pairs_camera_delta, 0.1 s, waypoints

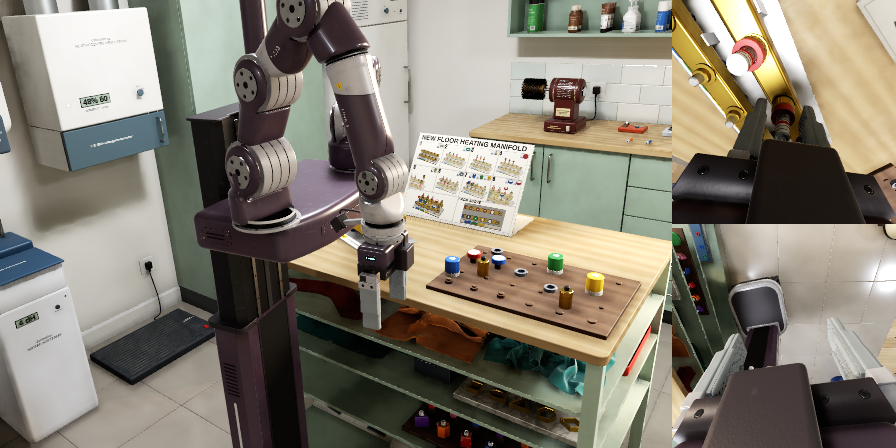R 82 136 975, 6 93 37, -48 35 -81, 94. L 126 -109 1960, 6 92 38, 99 -1 -13, 38. Base. Camera 759, -6 -93 -37

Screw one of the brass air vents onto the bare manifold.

R: position x=+0 y=+1 z=+0 rotation rx=+0.1 ry=+0.0 rz=+0.0 | L: position x=+0 y=-1 z=+0 rotation rx=-0.1 ry=+0.6 rz=+0.3 | base forward=+1 left=+0 turn_left=+0.0
